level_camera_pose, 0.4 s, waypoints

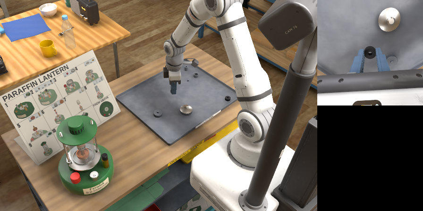R 65 981 1125, 1 100 0, 7 0 -100, 24. Base. Camera 1074, 0 69 72, 100 0 0
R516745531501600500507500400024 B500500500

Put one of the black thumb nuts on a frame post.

R494729507501600500533500406000
